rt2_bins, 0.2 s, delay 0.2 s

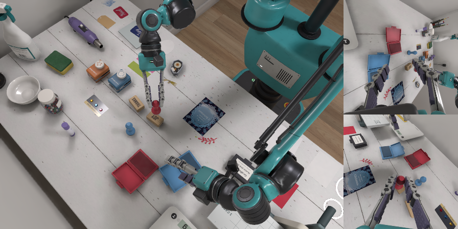R 607 -202 127, 45 54 -71, 77 -64 0, 23. L 727 13 153, 8 -73 -67, 8 -67 74, 70. Camera 888 120 916, -32 -28 -90, -70 72 3

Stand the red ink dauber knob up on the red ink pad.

0 156 145 125 128 128 128 218 128 128 128 128 128 128 102
